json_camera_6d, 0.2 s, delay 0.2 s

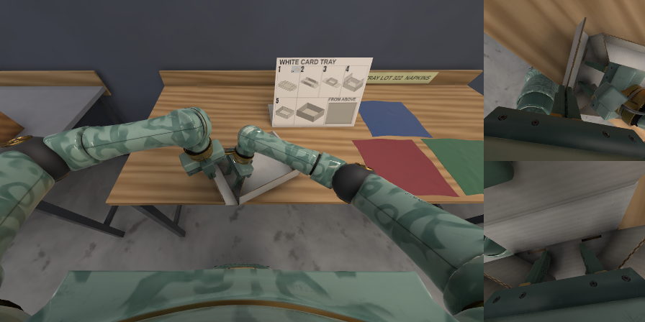R -39 70 632, -32 67 67, -45 -73 52, 56. L -98 43 516, 7 55 83, 88 -42 21, 2. Base. Head 0 54. Camera 572, 0 -58 -81
{"right": {"position": [-0.039, 0.070, 0.632], "rotation": [-0.837, 0.134, -0.530, -0.446, -0.728, 0.521], "gripper": 0.056}, "left": {"position": [-0.098, 0.043, 0.516], "rotation": [-0.464, -0.719, 0.517, 0.883, -0.420, 0.208], "gripper": 0.002}, "base": [0.000, 0.000, 0.000], "head": [0.001, 0.948]}

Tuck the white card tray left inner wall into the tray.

{"right": {"position": [-0.032, 0.055, 0.617], "rotation": [-0.837, 0.133, -0.531, -0.446, -0.728, 0.521], "gripper": 0.053}, "left": {"position": [-0.096, 0.044, 0.517], "rotation": [-0.458, -0.719, 0.523, 0.886, -0.418, 0.200], "gripper": 0.004}, "base": [0.000, 0.000, 0.000], "head": [0.001, 0.948]}
